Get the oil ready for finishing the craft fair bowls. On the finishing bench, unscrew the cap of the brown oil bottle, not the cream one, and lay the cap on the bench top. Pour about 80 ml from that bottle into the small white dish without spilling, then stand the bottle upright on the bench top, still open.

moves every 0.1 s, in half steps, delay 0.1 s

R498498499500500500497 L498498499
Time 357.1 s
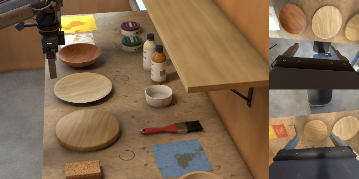C532 R433679563500600500485500599110e372627513 L424678657500600500515500401110e346626659

R499498502500504500500 L509504498501500496500
R501498504500512500491 L527516499501500490500
R504498509500520500500 L550528499503500480500
R506496516500528500494 L573540499503500472500
R507494519500534500500 L587548499505500466500
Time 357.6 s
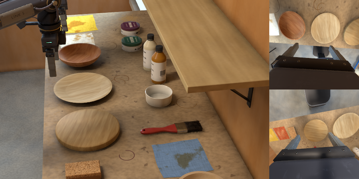C532 R434678565500600500499500600095e374627515 L434684657513599502515500401110e348627659

R509492521500536500493 L596552499506500464500
R511494522500540500500 L600552498507502460500
R509494521501540498493 L602552498507502460500
R509494521501540498500 L602552498505500460500
R509492521500538500494 L600550498505500460500
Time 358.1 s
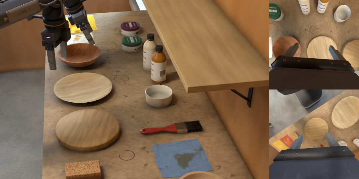C532 R437677571500600500534500594081e377627520 L461698657544589506514500401110e358629658

R509494521500538500500 L602550498507500460500
R508494523500538500493 L601550496507502460500
R509494521502538501500 L600548498507502460500
R509494521502540501495 L598548497505500460500
R509494519501538498500 L592544496504500462500
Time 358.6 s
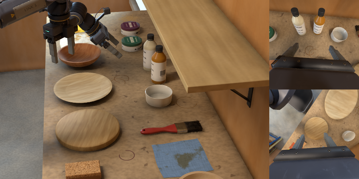C532 R440675577499600500565500576063e381628526 L488712657572568510514500401110e376636652

R507494519501534498500 L584542496506500464500
R505496514500526500500 L567532497506500471500
R504496509500518500500 L547518496504502478500
R501498504500510500500 L527506499
R498498501500504500497 L510502501502500494500
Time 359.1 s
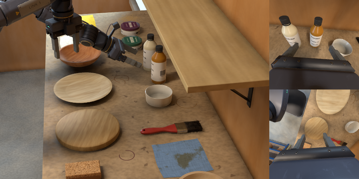C532 R442674580500600500580500560063e383629530 L504720656585551511513500401110e391646636

R498498501 L500498500
R498498499
hold
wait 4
R496498499 L496496499
hold
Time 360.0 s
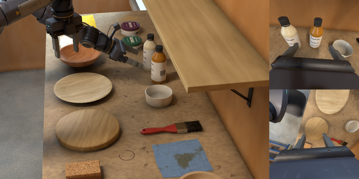C532 R442674580500600500581500559060e383629530 L505720656586550512513500401110e391646634

hold
R496498499
hold
L500500500
L513506499
L527514501500500500494
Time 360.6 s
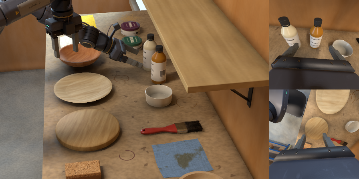C532 R441674580500600500580500559060e383629530 L505720656586550512513500401110e391646634

L543524501
L554528500500500500488
L558526499
L560522502500500500492
L553516504
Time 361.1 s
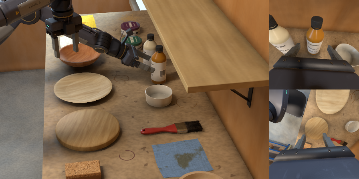C532 R441674580500600500580500559060e383629530 L520728656586550512513500401090e401660641

L546510506501500498496
L534504505
L524502504
L512498503
L502498499
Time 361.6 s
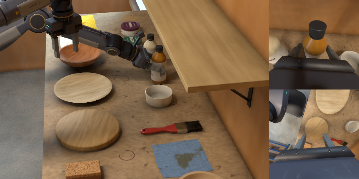C532 R441674580500600500580500559060e382629529 L529730657586550512513500401086e406670647

hold
L498498499500500500460
L498498499500500500460
L498498499500500500460
hold
hold
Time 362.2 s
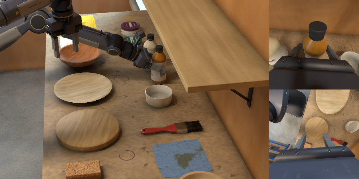C532 R441674580500600500580500559060e382629530 L529730657586550512513500401086e406671647

L496498499500500500460
L496498499500500500460
L496498499500500500490
L496496499500500500490
L496482499500500500490
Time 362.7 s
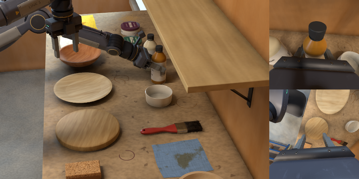C532 R441674580500600500580500559060e382629530 L529730657586550512513500401061e406671647

L498464499
L498444499
L496440499
L496448499
L498464499
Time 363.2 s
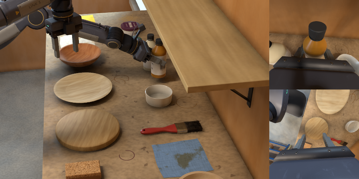C532 R441674580500600500580500559060e382629529 L529719657586550512513500401061e403666650

L498482499
hold
hold
R498500501 L495496497
R499500504501506498500 L483496485500506500500
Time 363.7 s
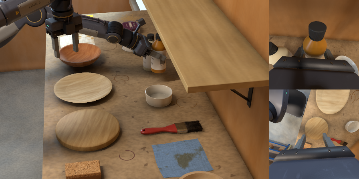C532 R441674580500600500581500559060e382629530 L529716657586550512513500401061e403665650

R502502509501512498500 L466496472500512500500
R505506514500516500500 L444498456500518500500
R509510521500520500497 L427498441500524500500
R510512523500526500500 L417498432500528500500
R512512526500530500500 L412498427500530500500
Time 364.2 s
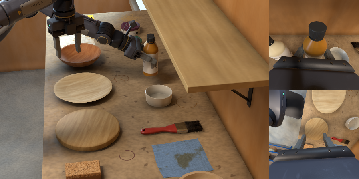C532 R443676583500600500587500550060e384629532 L518716649587550501501500400061e395655651

R513512528500532500500 L407498421500532500500
R513512528500532500497 L407498423500532500500
R513514528500532500500 L407498423500532500500
R513514528501532498500 L405498423500532500500
R513512528501530498500 L405498423500534500500
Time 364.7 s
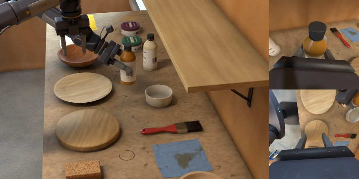C532 R447679591500600500597501523055e388632540 L495716630584550477473500404061e382643658

R513512528502530501497 L408498426500532500500e466494543
R513514528502530501500 L406500425500532500500e468496535
R512512526500530500500 L407500423500532500500e472500534
R510510523500526500500 L413500429500530500500e477504533
R509508519500522500500 L424498438500526500500
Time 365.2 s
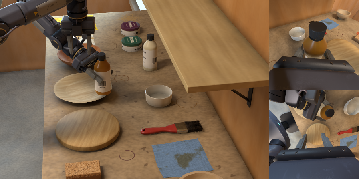C532 R451683599500600500600500494052e392636548 L470716610573550454447500415061e372640667

R507508512501516498500 L440498453500520500500
R504504509501510498500 L459498468500514500500
R499502504500506500500 L478500482
hold
hold
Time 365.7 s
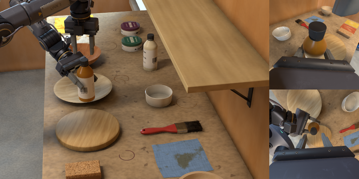C532 R453685602500600500598500480052e394638552 L457716599565550443434500425061e368640671

hold
hold
hold
L499498498
hold
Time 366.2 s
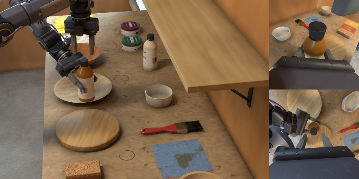C532 R453685602500600500598500480052e394638552 L457716599565550443434500425061e368640671

hold
hold
R498510499500500500497
R496526499500500500493
R496538501
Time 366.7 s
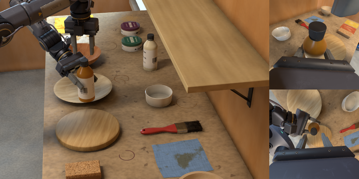C532 R453686602500600500598500480052e394638552 L457716599565550443434500425061e368640671

R496542501500500500491
R496538501
R496528499
R496512499
hold
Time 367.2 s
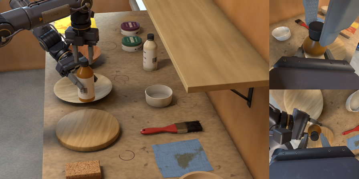C532 R452696603500600500598500480043e394638551 L457716599565550443434500425061e368640671

hold
R498498499501500498460
R499498498501500498460
R499498498500500500460
R499500498500500500465
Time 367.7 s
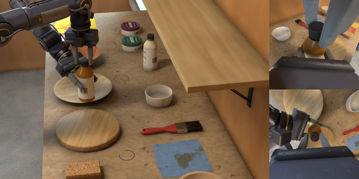C532 R452696603500600500598500480035e393638551 L457716599565550443434500425061e368640671

R496500499 L499500498
L499498498
R496498499499496502500
R496498499500472500500
R496500499500444500500e514506487
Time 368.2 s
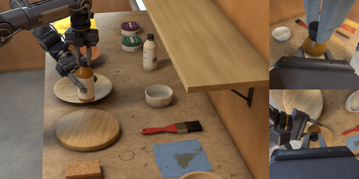C532 R453696603500600500598500481028e394638551 L457716599565550443434500425061e368640670

R495500497499412502500
R495502495499394502500
R497502497500384500500
R496500499500386500500
R496500499500388500500
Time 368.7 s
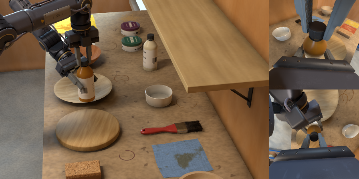C532 R453696603500600500583500556028e397639547 L457716599566550443434501425061e368639670

R496500499500388500500
R496500499500388500500
R496500499500388500500
R496500499500386500500e520514487
R496502499502388501500
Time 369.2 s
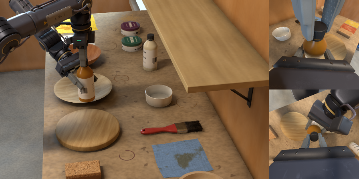C532 R452696603500600499485501599028e401642544 L457716599566550443434501425061e368639670

R496502499502388501500
R496502499500386500500
R496500499500388500500
R496502499502388501500
R496502499502388501500
